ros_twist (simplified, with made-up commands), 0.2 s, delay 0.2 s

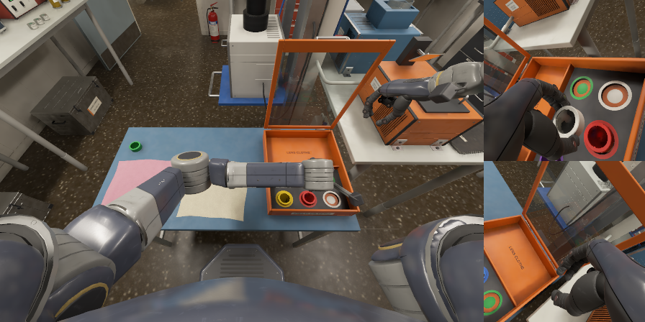R 477 -383 301, 0 0 -100, 89 46 0, 22, tips 15 28 124, 23 65 125, 6 65 125, -10 40 66, -21 39 59. L 363 -257 101, -1 0 -100, -76 65 1, 43, tips 15 -19 124, 23 -77 125, 7 -78 125, -10 -43 56, -22 -42 51. Base. Head 0 58. Camera 103 -3 665, 53 0 -85, 0 -100 0

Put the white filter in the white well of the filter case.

right_twist: {linear: {x: -0.001, y: -0.002, z: 0.000}, angular: {x: 0.00, y: 0.00, z: 0.00}}
right_gripper: {position: 0.022}
right_thumb: {thumb_x: 0.000, thumb_y: 0.000, thumb_z: 0.000}
right_index: {index_x: 0.000, index_y: 0.000, index_z: 0.000}
right_middle: {middle_x: 0.000, middle_y: 0.000, middle_z: 0.000}
right_ring: {ring_x: 0.000, ring_y: 0.000, ring_z: 0.000}
right_little: {little_x: 0.000, little_y: 0.000, little_z: 0.000}
left_twist: {linear: {x: -0.046, y: -0.138, z: -0.068}, angular: {x: -0.01, y: -0.01, z: -0.12}}
left_gripper: {position: 0.029}
left_thumb: {thumb_x: 0.000, thumb_y: 0.000, thumb_z: 0.000}
left_index: {index_x: 0.000, index_y: 0.000, index_z: 0.000}
left_middle: {middle_x: 0.000, middle_y: 0.000, middle_z: 0.000}
left_ring: {ring_x: 0.000, ring_y: 0.000, ring_z: 0.000}
left_little: {little_x: 0.000, little_y: 0.000, little_z: 0.000}
cmd_vel: {linear: {x: 0.000, y: 0.000}, angular: {z: 0.00}}
head: {pan: 0.00, tilt: 0.00}
